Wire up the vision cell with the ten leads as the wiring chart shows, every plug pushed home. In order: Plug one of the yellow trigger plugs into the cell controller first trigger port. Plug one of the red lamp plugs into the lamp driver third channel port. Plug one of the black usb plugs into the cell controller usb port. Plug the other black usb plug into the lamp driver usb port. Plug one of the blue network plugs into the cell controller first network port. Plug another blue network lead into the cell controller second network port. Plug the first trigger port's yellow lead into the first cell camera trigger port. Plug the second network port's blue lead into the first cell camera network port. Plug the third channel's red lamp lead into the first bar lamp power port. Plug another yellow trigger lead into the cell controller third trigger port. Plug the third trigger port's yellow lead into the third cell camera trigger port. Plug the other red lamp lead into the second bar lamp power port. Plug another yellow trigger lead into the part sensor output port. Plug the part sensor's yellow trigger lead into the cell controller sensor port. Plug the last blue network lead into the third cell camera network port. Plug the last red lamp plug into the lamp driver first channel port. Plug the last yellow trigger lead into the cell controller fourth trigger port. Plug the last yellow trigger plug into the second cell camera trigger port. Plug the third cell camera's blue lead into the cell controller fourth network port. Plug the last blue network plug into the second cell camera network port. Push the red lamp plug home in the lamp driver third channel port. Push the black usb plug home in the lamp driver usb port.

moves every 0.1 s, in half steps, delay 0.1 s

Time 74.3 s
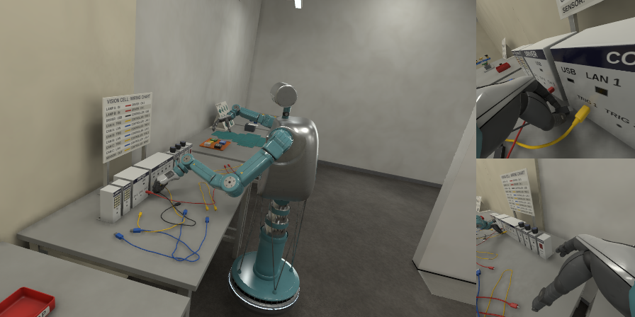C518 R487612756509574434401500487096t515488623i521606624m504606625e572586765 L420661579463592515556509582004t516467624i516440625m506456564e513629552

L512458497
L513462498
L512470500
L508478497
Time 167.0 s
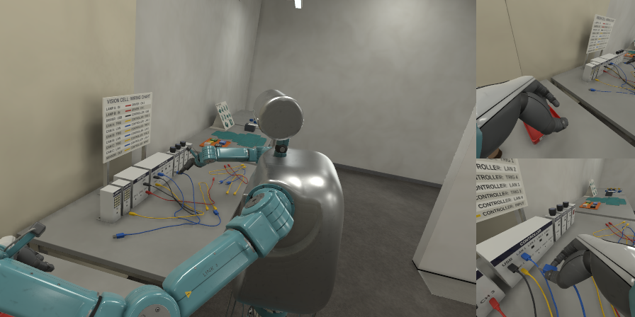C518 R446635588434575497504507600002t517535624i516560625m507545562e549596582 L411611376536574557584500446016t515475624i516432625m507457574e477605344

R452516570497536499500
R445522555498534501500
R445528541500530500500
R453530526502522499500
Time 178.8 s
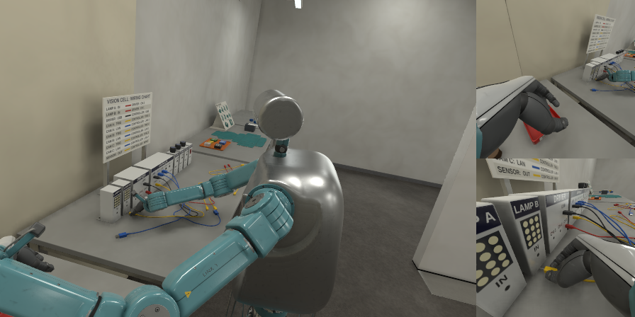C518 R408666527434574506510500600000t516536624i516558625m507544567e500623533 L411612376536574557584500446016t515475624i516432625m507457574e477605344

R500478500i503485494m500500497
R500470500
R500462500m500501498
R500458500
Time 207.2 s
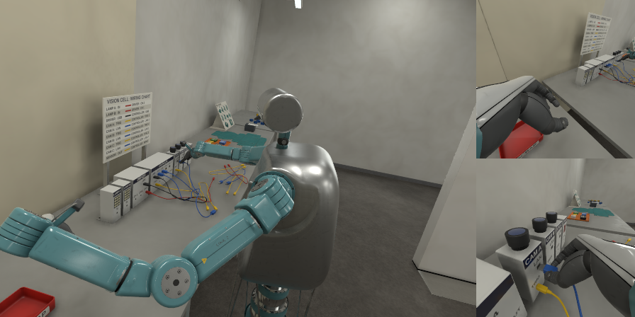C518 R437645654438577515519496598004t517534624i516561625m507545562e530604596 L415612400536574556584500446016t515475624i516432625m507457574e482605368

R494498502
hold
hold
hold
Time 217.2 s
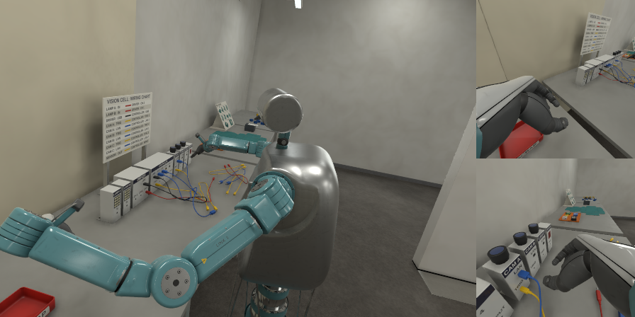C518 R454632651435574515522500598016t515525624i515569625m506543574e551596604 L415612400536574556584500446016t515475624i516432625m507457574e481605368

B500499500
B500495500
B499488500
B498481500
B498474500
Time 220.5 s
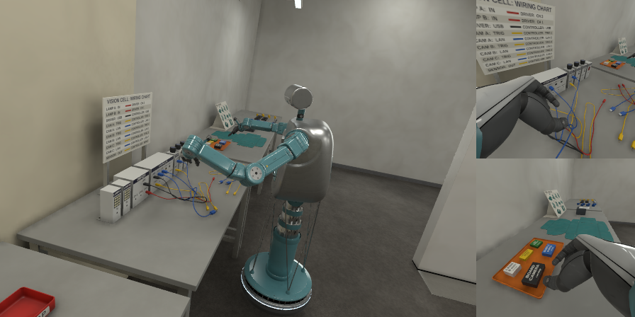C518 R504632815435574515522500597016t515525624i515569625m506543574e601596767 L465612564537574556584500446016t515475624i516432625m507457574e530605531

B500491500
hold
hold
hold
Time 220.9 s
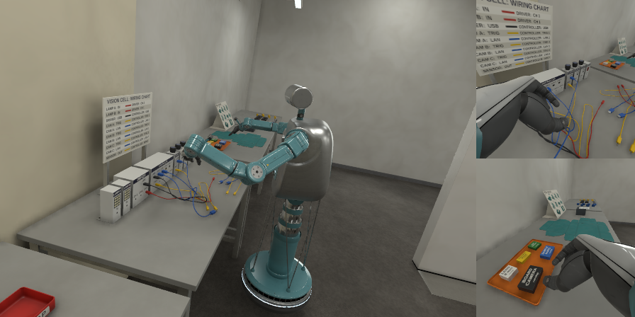C518 R505632818435574515522500597016t515525624i515569625m506543574e602596771 L465612567537574556584500446016t515475624i516432625m507457574e532605535

hold
hold
R499498496500494500500 L505508518500498500500t500498500i499502500
R500494488500486500500 L510518537500494500500t500497500i500503499
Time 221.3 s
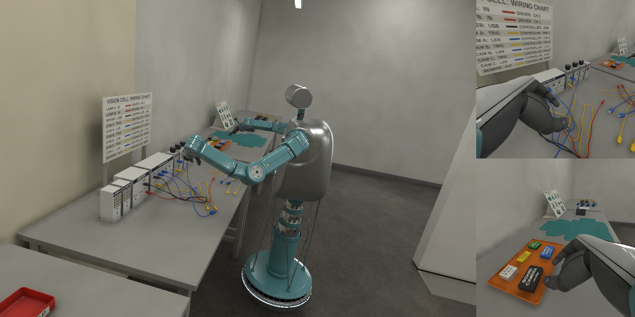C518 R504632818435574514522500598016t515525624i515569625m506543574e602596771 L465612567536574556584500446016t515475624i516432625m507457574e532605535

R499492484500478500500 L517528556500490500500t501488498i501512497m500500498
R497490481500472500500 L519534569500488500500t500498500i500501500m499500500
R496488479500468500500 L522540581500488500500t501494499i501506499m500500499
R495486477500464500500 L525544589500486500500t499504502i499495502m500500501
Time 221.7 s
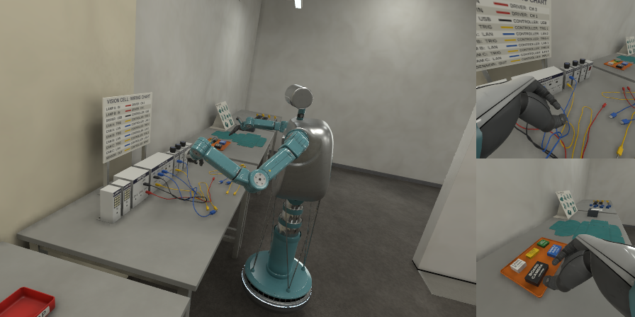C518 R504630814433575503505500600016t515525624i515569625m506543574e606593772 L469618580532575558588500452006t515468623i516438624m506457573e537613535

R494488476498464501500 L527546592502486499500t500503501
R494488476498464501500 L525546593503486501500
R495486477500464500500 L525546593501484502500t500502500
R494486476500462500500 L525546593500484500500
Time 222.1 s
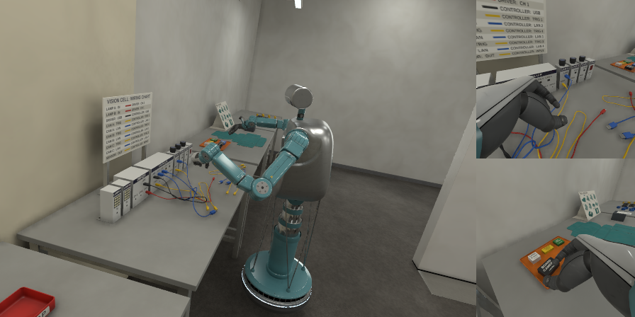C518 R503628808435574485478500598016t515525624i515569625m506543574e610589773 L474628600526574562592500462011t515471624i515435626m507457574e544624539

R494486476500462500500 L525544593500486500500
R495488474500464500500 L525546593500486500500
R497486473500464500500 L525546593500484500500
R497486471500464500500 L526546591500484500500e522544560
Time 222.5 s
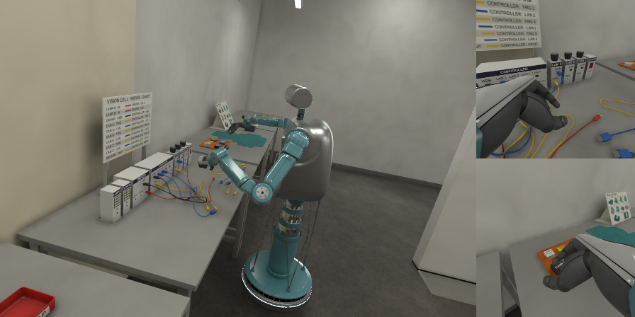C518 R502625802441575469453500588016t515525624i515569625m506543574e611586774 L479638620519575564596500472012t515472624i515435626m507457574e548633546

R499486469500462500500 L526548591500486500500
R498488468500462500500 L524552587500486500500
R499486465500462500500 L518552572501488502500
R502486463500464500500 L514550553501490502500
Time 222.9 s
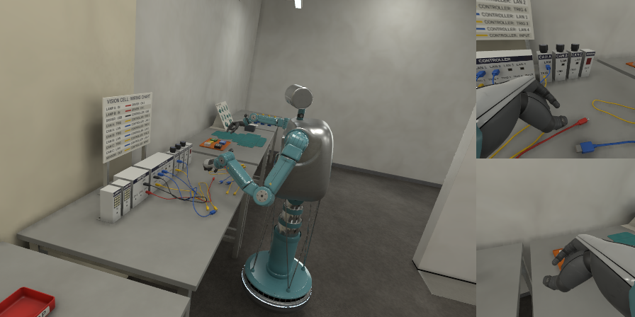C518 R502622795452574454431500573016t515525624i515569625m506543574e610587774 L484648639512574566598499483012t515472624i515435626m507457574e553642559

R506486462500464500500 L508542533500494500500
R505486461500462500500 L503530519
R506486458500462500500 L501516509
R507486457500462500500
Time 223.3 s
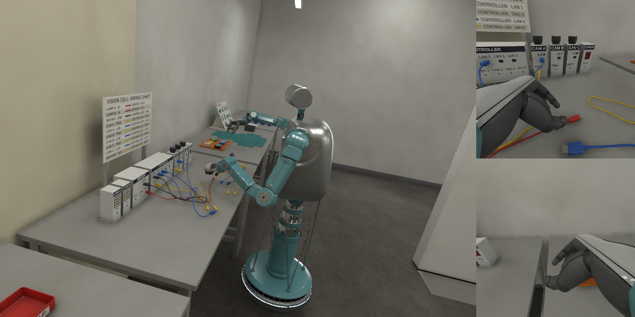C518 R503619786465574443414500551016t515525624i515569625m506543574e608589773 L485656646510574566599500486012t515472624i515435626m507457574e558645566

R510488457500464500500
R510486457500464500500 L500500500
R509488456499464498500
R509486456499462498500e471502495
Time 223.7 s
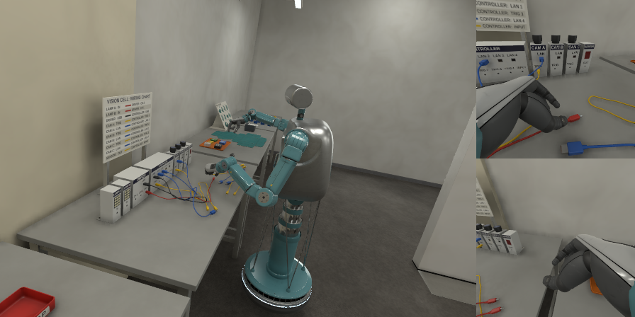C518 R506616777482575436404499527016t515525624i515569625m506543574e604591773 L485656646509574566599500486012t515472624i515435626m507457574e558645566

R509486456499462498500
R509486456500464500500
R508490461500470500500
R505492468500474500500
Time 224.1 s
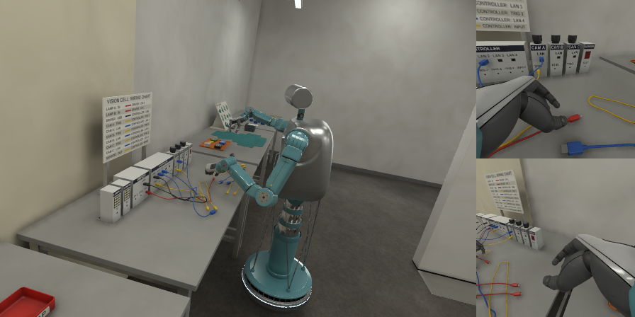C518 R509613767500575433400500500016t515525624i515569625m506543574e597591772 L485656646509574566599500486012t515472624i515435626m507457574e558645566

R505494478499482498500
R503496486499488498500
R500498493
R499500498500498500500
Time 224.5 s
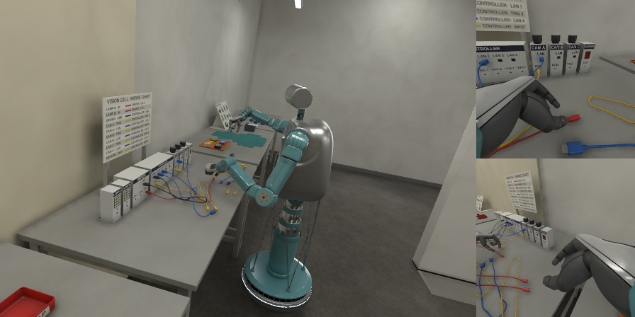C518 R510612763508574434401500488016t515525624i515569625m506543574e593592771 L485656646509574566599500486012t515472624i515435626m507457574e558645566

R500500500
hold
hold
Le492494484
Le473478458
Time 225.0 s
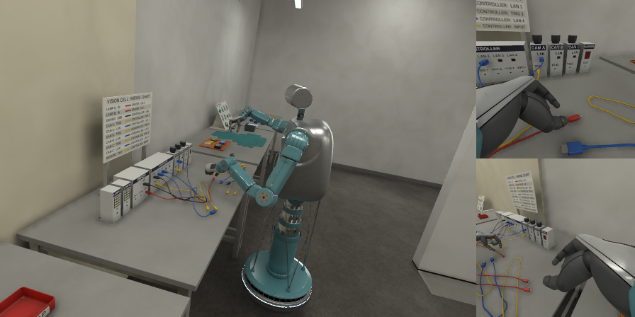C518 R510612763508574434401500488016t515525624i515569625m506543574e593592771 L485656646509574566599500486012t515472624i515435626m507457574e558645566

Le459464441
Le455456439
Le454452444
Le454450451
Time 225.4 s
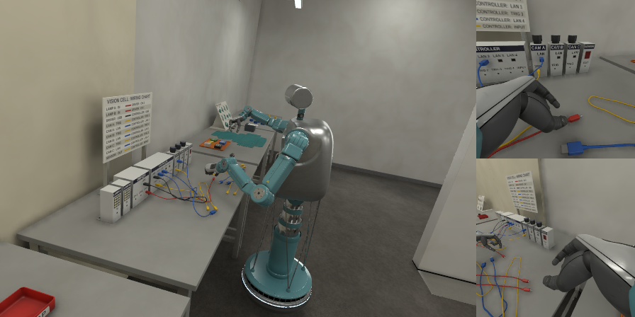C518 R510612763508574434401500488016t515525624i515569625m506543574e593592771 L485656646509574566599500486012t515472624i515435626m507457574e551639556

L500500500500500500500e454448459
Le455446465
Le460446471
Le461448478
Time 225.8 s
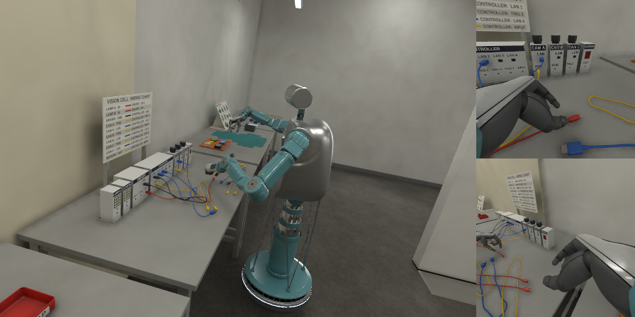C518 R510612763508574434401500488016t515525624i515569625m506543574e593592771 L485656646509575566599500487012t515472624i515435626m507457574e541628547

Le471460485
hold
hold
hold
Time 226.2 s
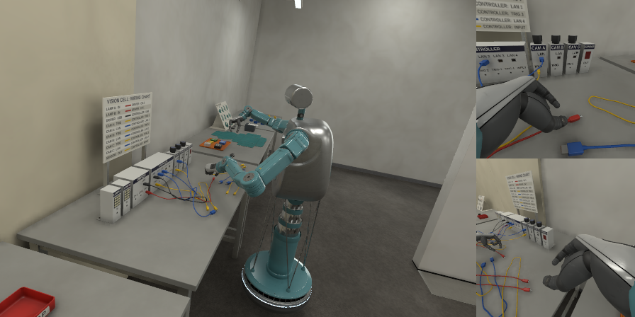C518 R510612763508574434401500488016t515525624i515569625m506543574e593592771 L485656646509574566599500486012t515472624i515435626m507457574e535620544

hold
L502504511
L504508521
L506510532
L505514537
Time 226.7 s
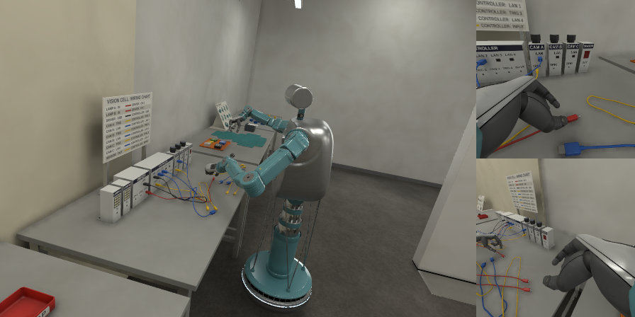C518 R510612763508574434401500488016t515525624i515569625m506543574e593592771 L486657648509574566599500486012t515472624i515435626m507457574e535622546

L505522533500498500500
L505530526
L503532515
L503530508
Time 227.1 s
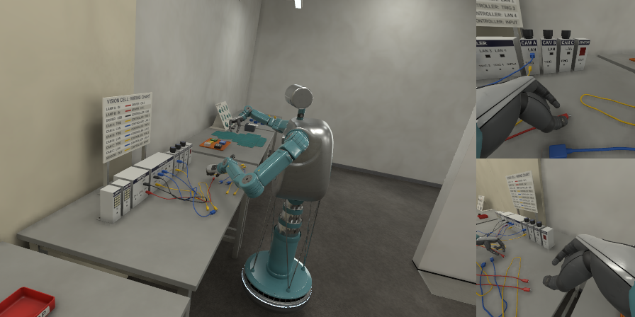C518 R510612763508574434401500488016t515525624i515569625m506543574e593592771 L487661655509574566599500487012t515472624i515435626m507457574e536626552

L499522503
L499514503
L500508500
hold
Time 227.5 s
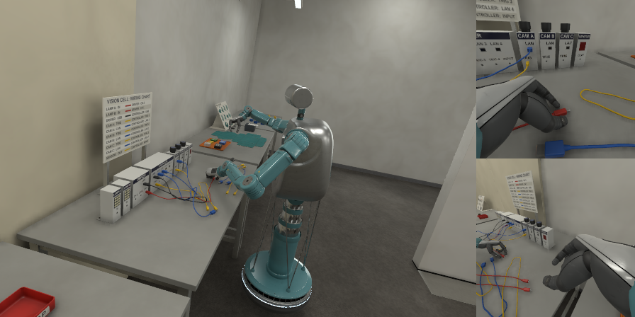C518 R510612763508574434401500488016t515525624i515569625m506543574e593592771 L487666656509574566599500487012t515472624i515435626m507457574e537628554

hold
Lt499497500i500503500
Lt499495500i500506500
hold
Lt499495500
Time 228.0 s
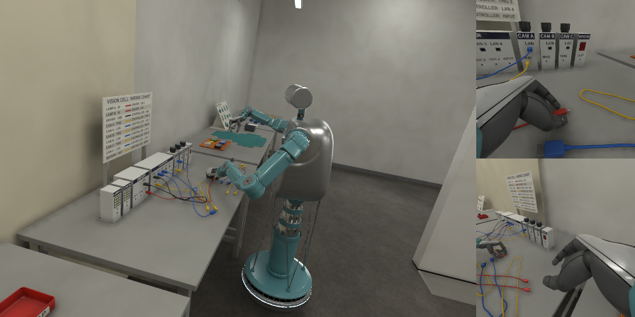C518 R510612763508574434401500488016t515525624i515569625m506543574e593592771 L487666656509574566599500487008t516469624i515437626m507457574e537628554

Lt500489497i502513496m500500499
Lt501478492i504522491m500500497
Lt502472487i505528486
Lt503468484i506531483m500500497
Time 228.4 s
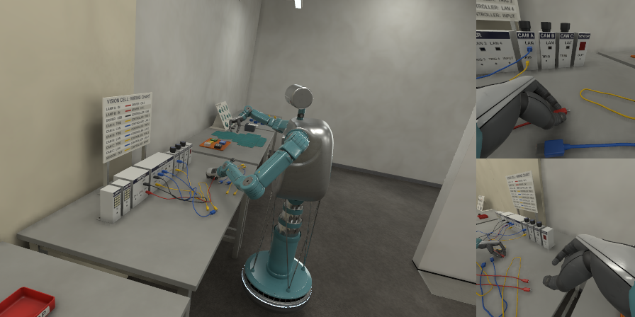C518 R510612763508574434401500488016t515525624i515569625m506543574e593592771 L487667656509574566599500487000t516464624i516443625m507457572e537628554

Lm500500497
Lt501476489i504526487m500500497
Lt501483494i503519492m500500497
L500496500t500488496i502515494m500500497
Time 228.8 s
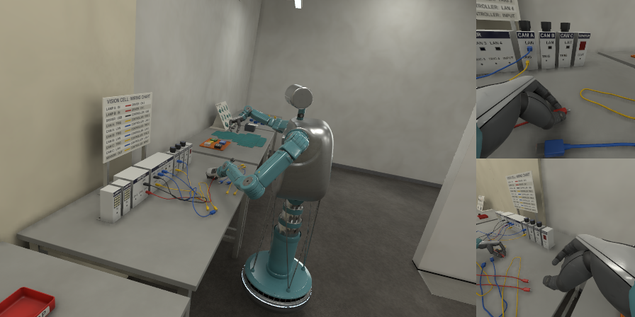C518 R510612763508574434401500488016t515525624i515569625m506543574e593592771 L487667656509574566599500487000t517463623i517443625m507457569e537628554

L500488500m500500497
L500478500m500500497e489488495
L500470500
L500462500t503486495m500499498
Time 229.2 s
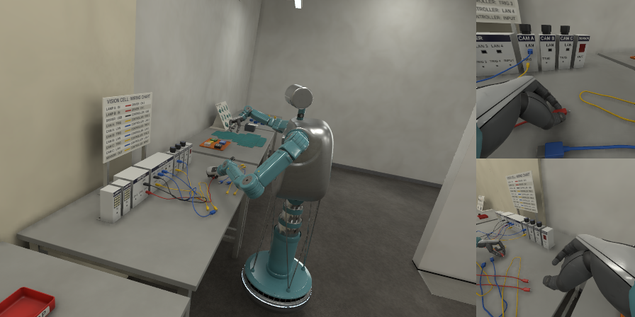C518 R510612763508574434401500488016t515525624i515569625m506543574e593592771 L487664656509574566599500487000t515464624i517443625m507456565e536627553

L498456501
L500462500
L500472500
L500486500
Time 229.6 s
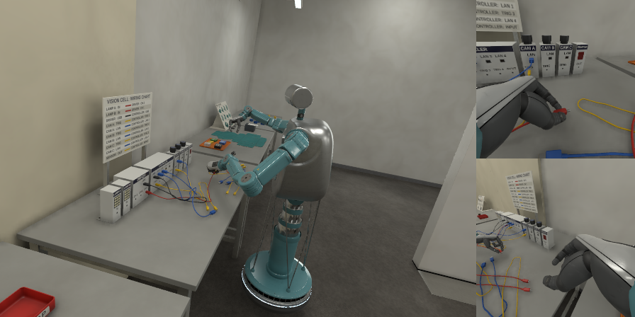C518 R510612763508574434401500488016t515525624i515569625m506543574e593592771 L487655656509574566599500487000t516464624i516443625m507455564e534625552

hold
hold
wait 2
L497494485500494500500
L495486467500486500500
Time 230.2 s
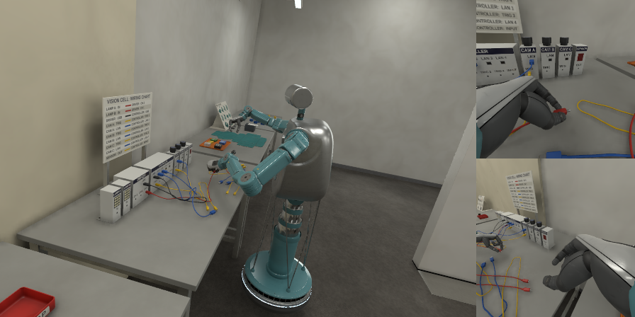C518 R510612763508574434401500488016t515525624i515569625m506543574e593592771 L487654656508574566599500488000t516464624i516443625m507455564e533624552

L495482448500476500500
L494478439500472500500e519496464
L492474429500468500500t503484494i502516494m500499499e521490460
L489470421500464500500t503481493i503519492e523490459
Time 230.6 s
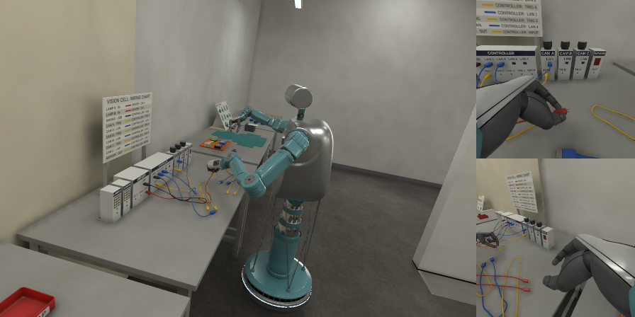C518 R510612763508574434401500488016t515525624i515569625m506543574e593592771 L485650644497574567600500505000t516464624i516443625m507455564e537624546

L489470418500462500500t503484494i503516494e522490461
L489472418500462500500t503481493i504519492e520488465
L488472419500462500500t503478491i504522490e518486469
L488476419500462500500t503475489i503526487e517484472
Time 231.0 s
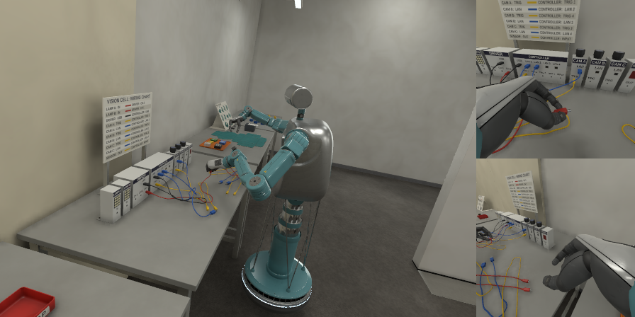C518 R510612763508574434401500488016t515525624i515569625m506543574e593592771 L482643627478574564595500532000t517464624i521443625m507454563e542621538

L485480419498462501500t505472487i500529484e514484474
L482482418498462501500t507469485i504532482e512484475
L479486418499462498500t507469484i505531482e512484478
L479490418499462498500i506531483e511486481
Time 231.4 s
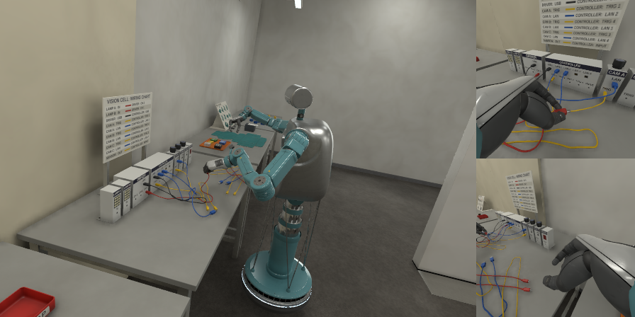C518 R510612763508574434401500488016t515525624i515569625m506543574e593592771 L478639609461574555582500557000t516464624i516444625m507454563e545618531

L479492418500462500500e511486483
L478494419500462500500t505472487i506528485e507488486
L475494418500462500500t503475489i505526487e505488489
L475496418497462499500t501483493i503519492m500500499e503490491
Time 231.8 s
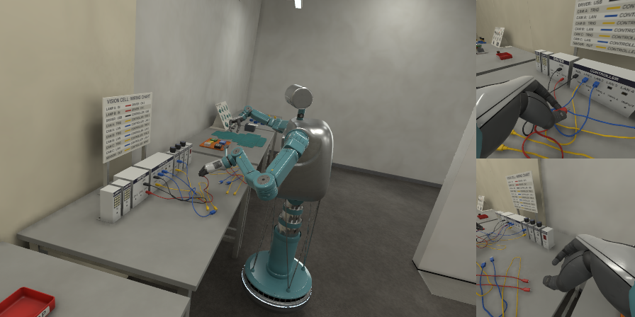C518 R510612763508574434401500488016t515525624i515569625m506543574e593592771 L473637591448574542563500578000t519463623i516443625m507455563e548614527

L474494421498462501500t499488496i502514495e499492496
L472494428500462500500e493498504
L466502463500464500500e476520533
L462508504500468500500t499485494i503516493
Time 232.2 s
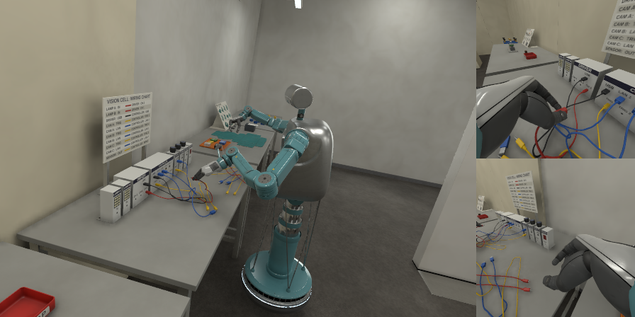C518 R510612763508574434401500488016t515525624i515569625m506543574e593592771 L467636574438574526539500592001t519464624i516443625m507454562e548613526

L470510531498474501500t500481493i504519492m500500501
L484506537497480499500t499486495i502514494
L494502523i501514494
L497502509i498515494
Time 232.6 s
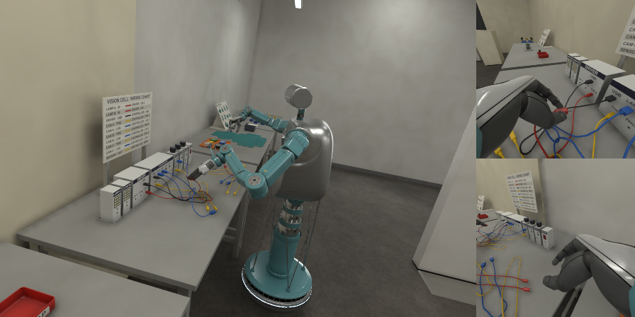C518 R510612763508574434401500488016t515525624i515569625m506543574e593592771 L461638579435575515523500597000t517464624i518443625m507455563e540620539

Lt502487495i502514494
hold
hold
B500503500
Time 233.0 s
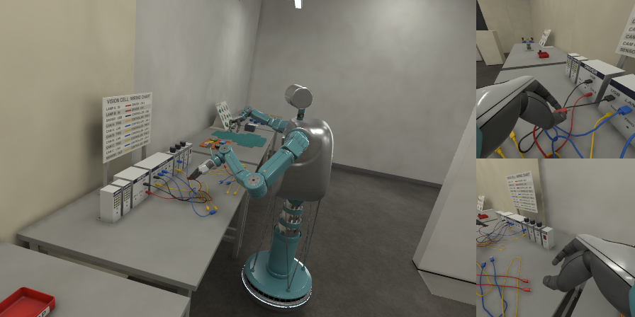C518 R510612763508574434401500488016t515525624i515569625m506543574e593592771 L461638580435574515522500597001t517465623i516443625m507454563e539621541

B501509500
L501500497 B503518500
B504528500
B505537500
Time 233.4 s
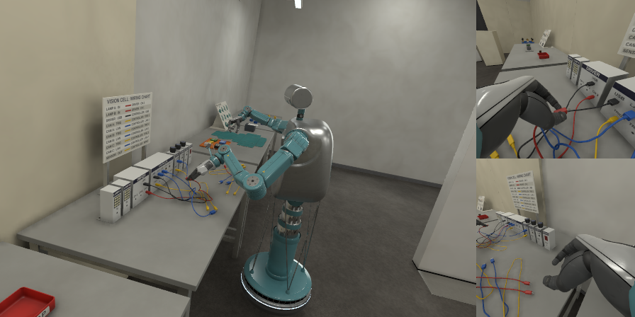C518 R508612758508574433401500488016t515525624i515569625m506543574e591592767 L459638575435574514522501597001t518465623i516443625m507454563e537621537

B505545501
B506552501
B507557500
B508561500
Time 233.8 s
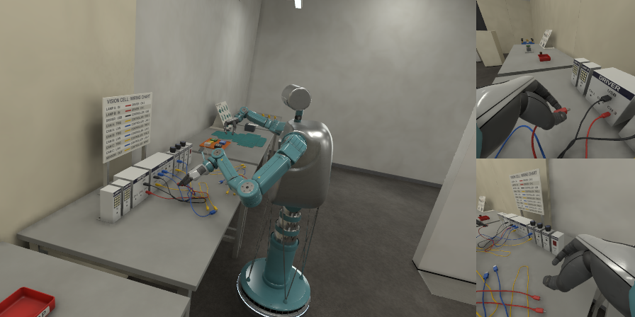C518 R500612737508574434401500488016t515525624i515569625m506543574e584592748 L452638554435574514522501597001t518465623i516443625m507454563e531621518

B508564500
Lt500486496 B508565500
B508565501
B508564501
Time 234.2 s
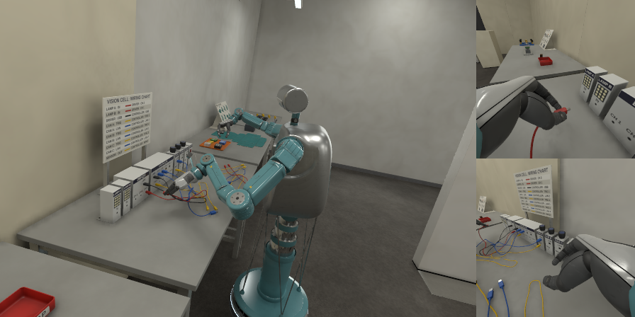C518 R490612710508574434401500488016t515525624i515569625m506543574e575592721 L442638526435575515522500597001t518465624i516443625m507454563e521621491

B508561500
B508557500
B507551500
B505545500
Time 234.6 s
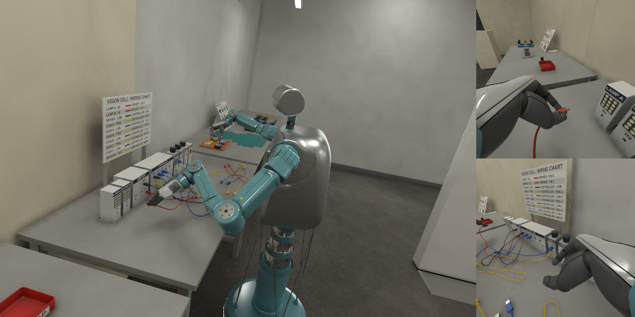C518 R481612684509574434401500488016t515525624i515569625m506543574e565592695 L433638500435575515522500598001t518465624i516443625m507454563e511621464

B504537501
B504529501
B503520500
B501510500
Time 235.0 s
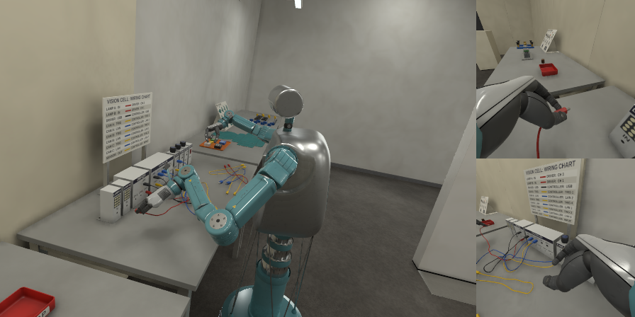C518 R475612669509574434401500487016t515525624i515569625m506543574e559592678 L427638485435574515522500598001t518465624i516443625m507454563e506621448

hold
L502498503
hold
hold
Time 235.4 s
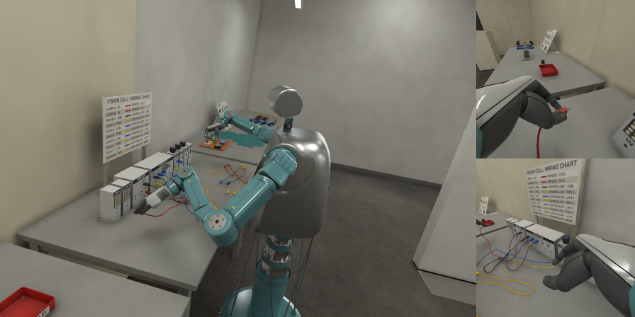C518 R475612668509574434401500487016t515525624i515569625m506543574e558592676 L427638485435574514522500598001t518465624i516443625m507454563e505621446

hold
Lt499486495
hold
hold
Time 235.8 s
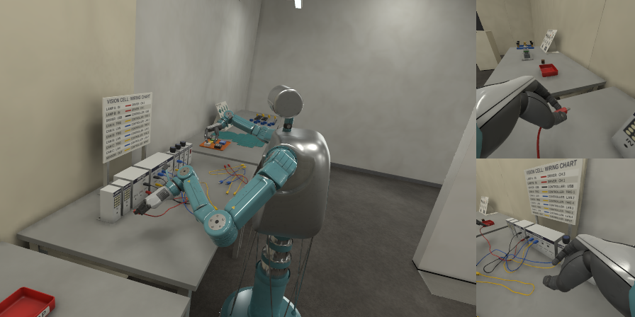C518 R475612668509574434401500487016t515525624i515569625m506543574e558592676 L427638484435574514522500598001t518465624i516443625m507454563e505621446

hold
hold
hold
hold
L493508514499502498500
